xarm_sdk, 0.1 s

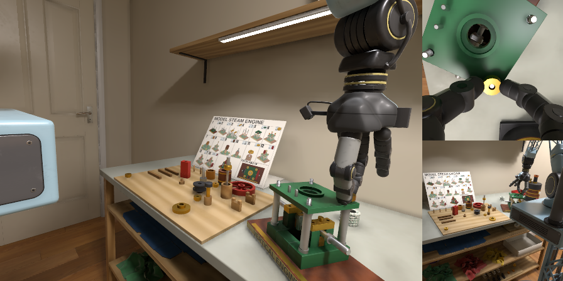R 584 -294 964, 4 0 -100, 100 -9 4, 18, tips 0 -23 177, 30 126 155, 0 19 177, -30 126 155. Camera 132 -349 1096, 73 66 -15, 68 -74 5
arm.set_servo_cartesian([583.6, -294.5, 963.6, 177.7, -0.4, 84.9])
arm.set_gripper_position(102)
arm.move_thumb(0.0, -22.8, 176.6)
arm.move_index(30.3, 126.2, 155.5)
arm.move_middle(0.0, 18.7, 176.8)
arm.move_ring(-30.3, 125.8, 155.5)

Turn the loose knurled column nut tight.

arm.set_servo_cartesian([583.6, -294.8, 963.4, 177.4, -0.1, 60.8])
arm.set_gripper_position(19)
arm.move_thumb(0.0, -8.7, 171.7)
arm.move_index(30.3, 126.3, 155.4)
arm.move_middle(0.0, -1.8, 167.9)
arm.move_ring(-30.3, 125.3, 156.0)
